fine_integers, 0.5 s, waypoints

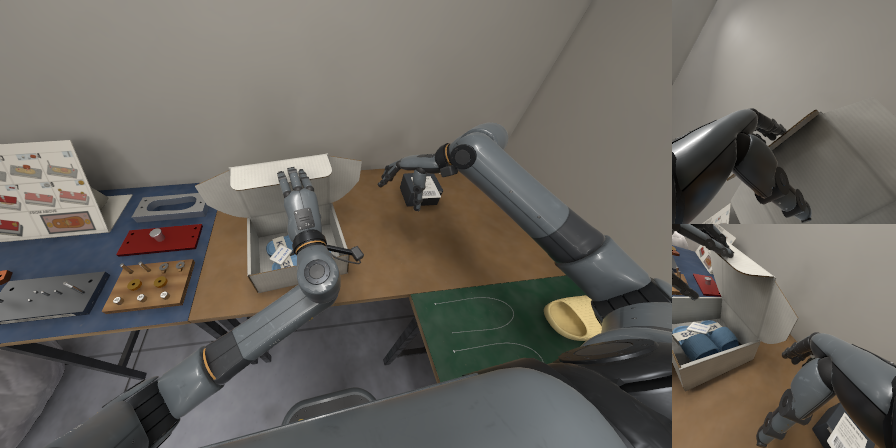R 554 -281 1038, -4 21 -98, 88 47 6, 96, tips 17 -13 122, 29 103 124, 6 107 125, -18 107 121. L 545 -22 1083, 86 10 -50, -50 -5 -87, 96, tips 17 13 122, 29 -102 125, 6 -107 125, -18 -107 121. Base. Head -12 50. Camera 125 -16 1476, 63 -13 -77, -21 -98 0
55376,-28136,103805,-15269,-25655,-2429,9600,1659,-1317,12175,2877,10325,12442,560,10659,12481,-1798,10696,12121,54476,-2225,108250,-16472,14874,-8479,9600,1670,1271,12172,2865,-10211,12479,560,-10690,12465,-1800,-10711,12120,0,0,0,-2093,8740

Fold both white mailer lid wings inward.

55381,-28122,103802,-15271,-25656,-2427,9600,1669,-1324,12199,2952,10569,12391,560,10679,12478,-1764,10710,12118,53686,-2274,110703,-16483,14870,-8445,9600,1684,1219,12256,2956,-10720,12306,560,-10704,12463,-1797,-10674,12172,-12,2,2,-2072,8717
